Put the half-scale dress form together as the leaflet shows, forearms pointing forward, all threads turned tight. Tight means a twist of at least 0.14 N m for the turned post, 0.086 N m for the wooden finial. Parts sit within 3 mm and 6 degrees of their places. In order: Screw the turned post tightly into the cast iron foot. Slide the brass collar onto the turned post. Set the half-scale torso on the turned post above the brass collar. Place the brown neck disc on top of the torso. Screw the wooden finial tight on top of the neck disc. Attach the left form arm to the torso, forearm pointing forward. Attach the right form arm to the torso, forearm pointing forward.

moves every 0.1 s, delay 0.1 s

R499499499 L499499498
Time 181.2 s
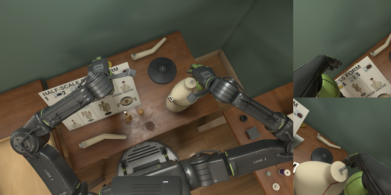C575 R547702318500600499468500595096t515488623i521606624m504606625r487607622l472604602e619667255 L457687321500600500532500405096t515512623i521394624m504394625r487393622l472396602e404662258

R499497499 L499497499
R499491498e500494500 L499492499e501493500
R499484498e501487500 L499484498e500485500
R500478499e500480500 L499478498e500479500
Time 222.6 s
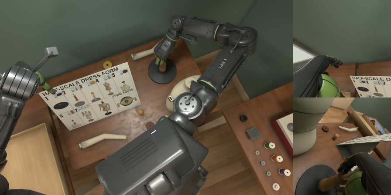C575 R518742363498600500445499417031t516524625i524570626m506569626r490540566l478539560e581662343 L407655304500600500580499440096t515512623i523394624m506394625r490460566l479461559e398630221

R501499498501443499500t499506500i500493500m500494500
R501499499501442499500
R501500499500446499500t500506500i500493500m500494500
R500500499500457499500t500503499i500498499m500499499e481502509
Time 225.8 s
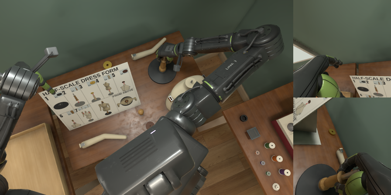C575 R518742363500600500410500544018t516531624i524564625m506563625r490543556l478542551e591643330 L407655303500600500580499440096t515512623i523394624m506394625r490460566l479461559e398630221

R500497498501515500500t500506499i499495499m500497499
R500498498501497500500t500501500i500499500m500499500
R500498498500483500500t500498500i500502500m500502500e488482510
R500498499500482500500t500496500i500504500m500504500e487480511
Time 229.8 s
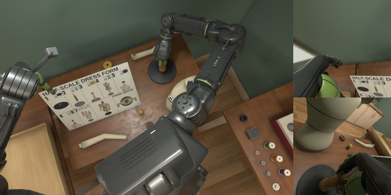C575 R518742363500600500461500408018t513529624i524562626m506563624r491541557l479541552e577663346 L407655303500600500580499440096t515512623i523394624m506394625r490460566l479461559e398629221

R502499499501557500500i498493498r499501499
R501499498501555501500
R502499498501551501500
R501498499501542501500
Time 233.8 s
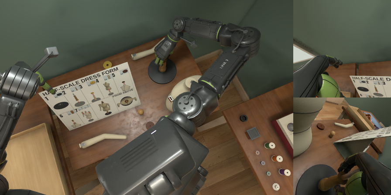C575 R518742363498600500436499423030t515525624i524570625m506570625r490540566l478539559e582660342 L407655304500600500580499440096t515512623i523394624m506394625r490460566l479461559e398630221

R501499498500443499500t500501500i500499500m500498500
R500499499500443499500t500504500i500491500m500496500
R500499499500443499500i500493500m500496500
R500499499501451499500m500496500
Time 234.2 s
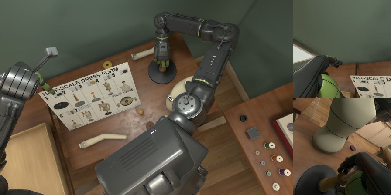C575 R518742363498600499516499401026t515526624i524567625m506568625r490540566l478539559e569667351 L407655303500600500580499440096t515512623i523394624m506394625r490460566l479461559e398629221

R500499498501463499500t500498500i500501500m500496500
R500499498501487499500m500496500
R501499499501512499500t500504500i500498500m500500499
R502500499500533500500t501510498i499495499m500498499r500500498l501501498
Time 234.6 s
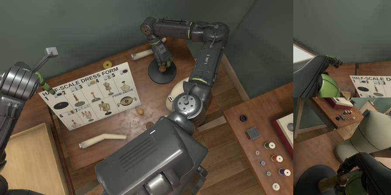C575 R518742363500600499563499422023t515526624i524564625m506563625r490540566l478539559e563670353 L407655303500600500580499440096t515512623i523394624m506394625r490460566l479461559e398629221

R501500499500548500500t501514497i499493498m500497498r500500497
R501499499501556500500m500496498r500500497l501501497
R501498498501558500500t503513496i499494498m500496498r500500497
R501498498501558501500t503512497m500495498r500500497l500500498
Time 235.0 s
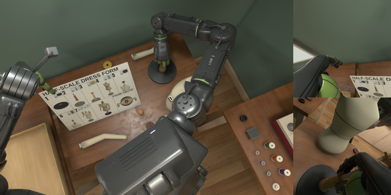C575 R518742363500600499504499400018t514529624i524562625m506563624r490540564l479540557e570667350 L407655304500600500580499440096t515512623i523394624m506394625r490460566l479461559e398629221

R501498498501557501500i499493498m500494498r500500497l500500498
R501498498501558501500t503512497r500500497l500500498e532479475
R501498499500558501500
R501498499500556501500t504513497r500501497l500501498
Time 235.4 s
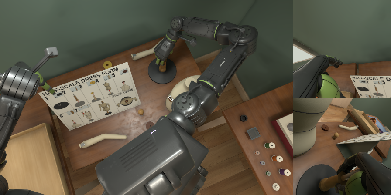C575 R518742363500600501427500432018t514530624i524562625m506563624r490540560l479540554e584658341 L407655303500600500580499440096t515512623i523394624m506394625r490460566l479461559e398629221

R501498499501554500500
R501497499501543500500
R501497498501525501500t503512497r500501499l500501498
R500498499501513501500
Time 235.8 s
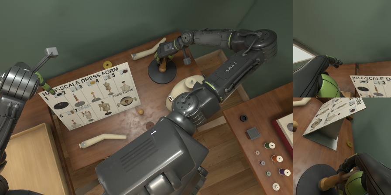C575 R518742363500600500400500501018t515530624i524563625m506563625r490541557l478541552e592649332 L407655303500600500580499440096t515512623i523394624m506394625r490460566l479461559e398629221

R501498499501509500500
R501497498500508500500i498492498r499501499
R500498499500507500500
R500498499501507500500
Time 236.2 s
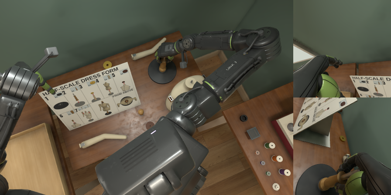C575 R518742363500600500402500517018t515530624i524563625m506563625r490542557l478542551e591645331 L407655303500600500580499440096t515512623i523394624m506394625r490460566l479461559e398629221

R501497499501508500500e498492500
R501498499500508500500
R502498500501508499500
R500497498501508500500e487483507
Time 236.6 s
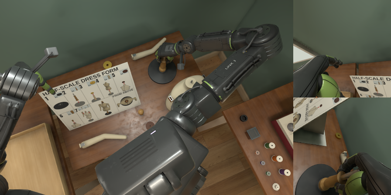C575 R518743363500600501404500528018t516530624i524563626m506563625r489542556l478542551e590642332 L407655303500600500580499440096t515512623i523394624m506394625r490460566l479461559e398629221

R500498496499507500500e500498499
R500498498499507501500e512512492
R501498498500508500500
R500498498501509500500
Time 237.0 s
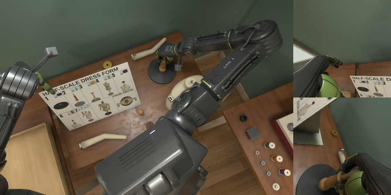C575 R518743363500600500408500539018t516530624i524563626m506563625r489542556l478542551e589640332 L407655304500600499580499440096t515512623i523394624m506394625r490460566l479461559e398630221

R500498498501514500500e513517490
R500498498500521499500t501511497r500501500e510518492
R500498499500514500500t501505499i499496499m500497499
R500498499500496500500t500499500i500501500m500501500r500499500
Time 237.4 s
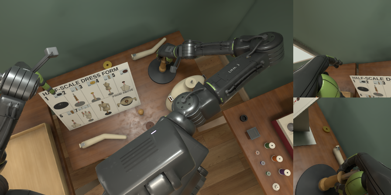C575 R518742363501600500418500558018t516530624i524563626m506563625r489542556l478542551e595648327 L407655303500600500580499440096t515512623i523394624m506394625r490460566l479461559e398629221

R501498499500483500500t500498500i500503500m500503500r500499500
R500498498500484500500t500496500i500504500m500504500
R500499499501489500500t500495500i500505500m500505500r500499502l500499502
R501498499501492500500t500497500r500499504l500499503
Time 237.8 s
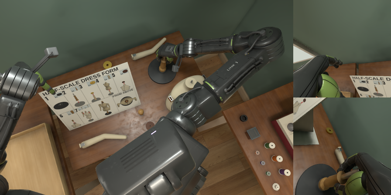C575 R518742363500600500411500546024t516528624i524567626m506566625r490542556l478542551e591643330 L407655303500600500580499440096t515512623i523394624m506394625r490460566l479461559e398630221

R501498499500493500500i500501500m500501501l501498506
R500499499500493500500t499500500r500499506l501499504
R500499499500493500500l500500503
R499499498500493500500r500500504l500500502e468480516
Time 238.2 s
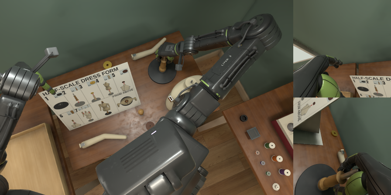C575 R518742363500600501406500535030t516525624i524570626m506569626r490540561l478540556e582634336 L408655303500600500580499440096t515512623i523394624m506394625r490460566l479461559e398630221

R498500497500493500500r500500502
R499500497500493500500r500500502
R501499497500492500500l501500501
R501499497500492500500
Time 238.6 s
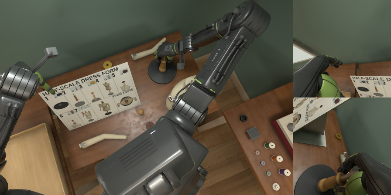C575 R518742363500600501403500525030t515525625i524569626m506569626r490540565l478540558e571627341 L407655303500600500580499440096t515512623i523394624m506394625r490460566l479461559e398629221

R500499498500493500500e489499505
R500499499500493500500l500499501
R501499498500493500500e492499504
R501499499500493500500
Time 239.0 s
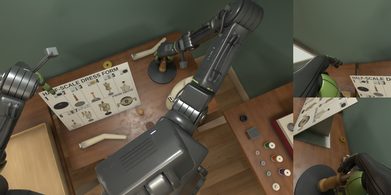C575 R518742363500600501401499513030t515525625i524569626m506569626r490540566l479540559e565625343 L407655303500600500580499440096t515512623i523394624m506394625r490460566l479461559e398630221

R500499499500489500500
R499499499500473500500
R499498499500456500500
R500499498499447499500
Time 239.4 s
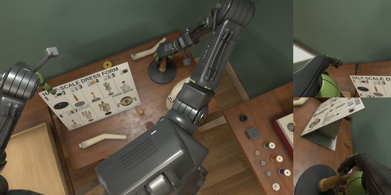C575 R518742363499600501400499490030t515525625i524569626m506569626r490540566l478539559e558625346 L408655303500600500580500440096t515512623i523394624m506394625r490460566l479461559e398629221

R500499498499444499500
R500499497500443500500e459512512
R501499497500443500500e469512509
R501499497499444500500e483513507
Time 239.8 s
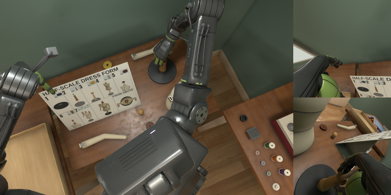C575 R518742363499600500440500420030t515525625i524569626m506569626r490540566l478539559e539628352 L407655303500600500580499440096t515512623i523394624m506394625r490460566l479461559e398629221

R501498499500445499500t500505500i500493500m500494500e488512506
R501499499500444499500e489509504
R500499500500445500500t500506500i500493499m500494499e489507503
R500498499500454500500t500502499i500498499m500498499e492503501
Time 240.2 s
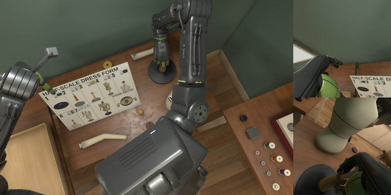C575 R518742363499600499522499402022t515527625i524564626m506564626r490540566l478539559e533633354 L407655303500600500580499440096t515512623i523394624m506394625r490460566l479461559e398629221

R500498499501468499500t500506498i499495498m500497498r500500499l500500499e496502501
R500498499501493499500t501511497i499492498m500496498r500500497l501500497
R501498500501517500500t501513496i498490497m500495498
R501498500501538500500t501508498i499492498m500497499r500500497l501501497
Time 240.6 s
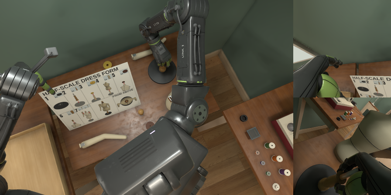C575 R518742363500600499562499422018t515530624i524564626m506561624r490540565l479539558e532634355 L407655303500600500580499440096t515512623i523394624m506394625r490460566l479461559e398629221

R501498499500551500500t502508498r500500497
R502498499500556501500t503510498i499492498m500496499r500500497l501501498
R502498499501558501500t504512497m500495498r500500497l500500498
R502498498501558500500i498491497r500500497l500500498e541496487
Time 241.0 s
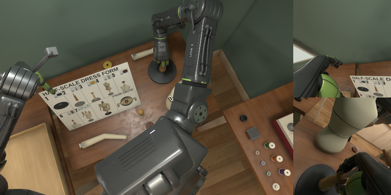C575 R518742363499600499499499400018t513530624i524563626m506562625r490540561l479540555e546637355 L407655303500600500580499440096t515512623i523394624m506394625r490460566l479461559e398629221

R501498498500557500500l500500498
R501498497500557500500r500501498l500501498
R501497497500558501500r500501498
R501497497501558501500
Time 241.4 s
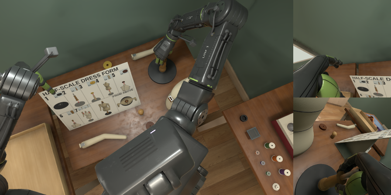C575 R518743363499600500424500435017t513530624i524563625m507561624r490540558l479540552e563634348 L407655303500600500580499440096t515512623i523394624m506394625r490460566l479461559e398629221

R501497497501557500500t505513496r500501499l500501499
R501497497500547500500
R501497497500536500500
R501497497500530500500r500501499
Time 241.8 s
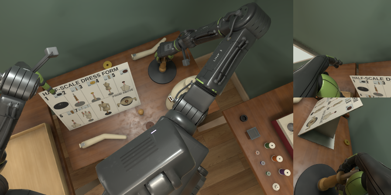C575 R518743364500600501400500509017t514529624i524563625m507561624r490541557l478542551e575631340 L408655303500600500580499440096t515512623i523394624m506394625r490460566l479461559e398629221

R501497496500529500500t504510497i499493498m499497499
R500497496500529500500t501504499i499497499m500499499
R500497497500528500500t500499500i500501500m500501500r500499501e521523487
R500497497501518500500t500497500i500503500m501503500
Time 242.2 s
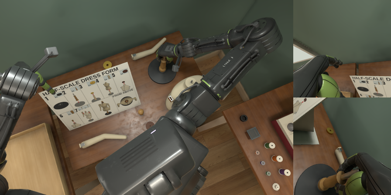C575 R518743363500600501414500551018t514529624i524563626m506561625r490542556l478542551e588639333 L407655303501600500580499440096t515512623i523394624m506394625r490460566l479461559e398630221

R499498497501507500500t500495500i500504500m500504500
R500499498500501500500i500504500m500504500
Rt500498500
R501499499t501500500m500503500r500500503l500499503
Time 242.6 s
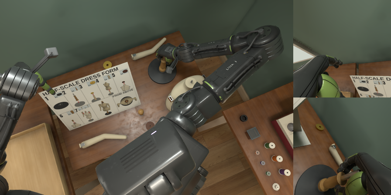C575 R518742363500600501423499564027t513524624i524568626m507566625r490541557l478542551e591643331 L407655303500600500580499440096t515512623i523394624m506394625r490460566l479461559e398630221

R500499498500499500500r500499504
R500499498500489500500r500498504l501498506
R500499498500478500500r500500505
R501499499500474500500l500500503
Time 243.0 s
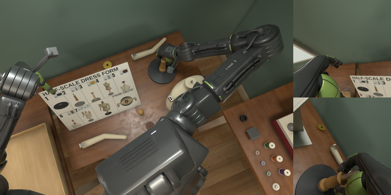C575 R518742363500600501419500559030t514524624i524569626m507568625r491540561l478540555e590642331 L408655303500600500580499440096t515512623i523394624m506394625r490460566l479461559e398630221

R500498500500474500500m500501501r500501503l500500502
R499498500500474500500e472483517
R499499498500474500500r499500502
R501500497500466500500l500499501e480498514
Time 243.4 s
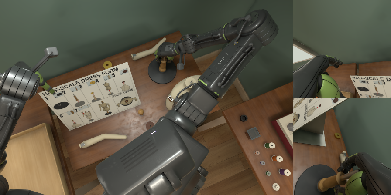C575 R518742363500600501403499523030t514524624i524569626m507570626r491540565l479540559e579632338 L407655303500600500580499440096t515512623i523394624m506394625r490460566l479461559e398629221

R501499497500454500500r500500501
R501499497499447499500
R500499498499445499500
R500500498499444499500
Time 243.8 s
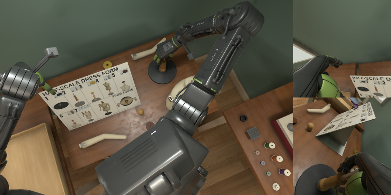C575 R518742363499600501408499460030t514524624i524569626m507570626r490540566l478539559e569633345 L408655303500600500580500440096t515512623i523394624m506394625r490460566l479461559e398630221

R500499498499444499500
R500498498500444500500
R500498498500444500500i499497500m500498500
R499498498500444500500t501504501i499494500m500494500
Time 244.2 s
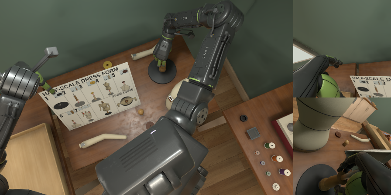C575 R518743363499600500470500405030t514524624i524569626m507570626r490540566l478539560e559641352 L407655303500600500580499440096t515512623i523394624m506394625r490460566l479461559e398630221

R498498498499445500500i500494500
R498498498499452500500t501504500i500494499m500494499
R499499498500463500500t500506500i500499500m500496500
R500498499501485500500t500504499i499496499m500498499r500500499
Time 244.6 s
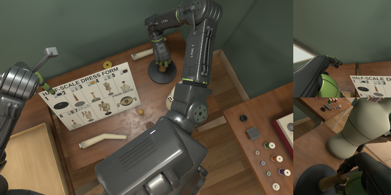C575 R518743363499600498548499412021t515528625i524564626m507564626r490540566l478539560e543639356 L407655303500600500580499440096t515512623i523394624m506394625r490460566l479461559e398630221

R501498499501510500500t501509497i499493498m500497498r500500497l501501498
R501499499500532500500t501509497i499491498m499496498
R501498499500547500500i499493498r500500497l501501497
R501498499500555500500t502511498i499492498m500495499r500500497
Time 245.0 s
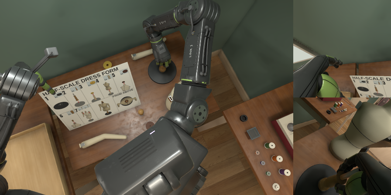C575 R518743363499600499541499409018t514530624i524563626m506562625r490540564l479539558e544639356 L407655303500600500580499440096t515512623i523394624m506394625r490460566l479461559e399629221

R502498499501557500500t503512497r500500497l500500498e543505489
R502497498501556500500t504514496i498491497m500495498r500500497l500500498
R501498498500556501500t505514496m500494497r500500497l500500498e535492483
R501498497500556501500l500501498
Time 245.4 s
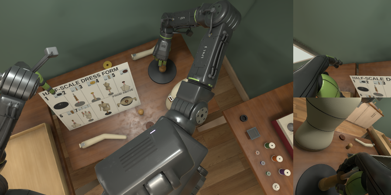C575 R518743363499600500461500408017t513530624i524563626m506562625r490540561l479540555e562641351 L407655303500600500580499440096t515512623i523394624m506394625r490460566l479461559e398629221

R501497498501557500500r500501497l500501498
R500497497501557500500t505514496l500501498
R501497497501556500500
R501497497500551501500t505515496r499501499l500501499
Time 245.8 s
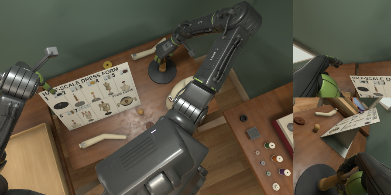C575 R518743363499600501405500469017t513530624i524563626m507561625r491541557l479541552e572634344 L407655303500600500580499440096t515512623i523394624m506394625r490460566l479461559e398629221

R501497497500544501500
R501497497500538500500
R500497497500535499500t506515496m499495498r500502499
R500497497501531500500e521519487
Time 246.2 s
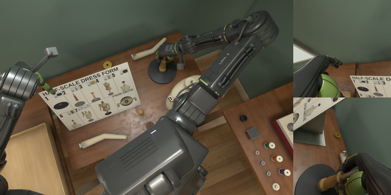C575 R518743363500600500406500535017t514530624i524563626m507561625r490542556l478542551e583635336 L407655303501600500580499440096t515512623i523394624m506394625r490460566l479461559e398629221

Rt502507498i499495499m500498499r500501500
R499497497501494500500t499500500i500499500m501500500r500499500
R499498497500478499500t499498500i500502500m501502500
R499498498500470500500t499496500i500504500m500504500r500499500
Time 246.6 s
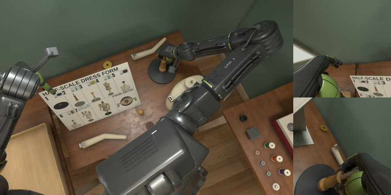C575 R518743363500600501416499555019t514529624i524564626m506562625r490543556l478542551e588639333 L408655303500600500580499440096t515512623i523394624m506394625r490460566l479461559e398629221

R499498498500467500500t500495500i500506500m500507500r500499502l500499501
R500498499500462500500t501495500i500504500m500506500r500497503l501498505
R501499498499455500500t501498500r500499506l500499504e474498519
R501499498499450499500t501500500m500501500
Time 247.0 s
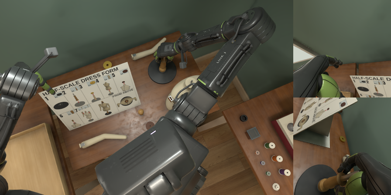C575 R517742363499600501400499508030t514524625i524569626m507569625r490541558l478541553e577632340 L407655303500600500580499440096t515512623i523394624m506394625r490460566l479461559e398629221

R501500498499449499500r500499503l501498503
R500499498499448500500r500500502l501498503
R500499497499449500500r500500502
R500498498500449500500r500500502e480520516
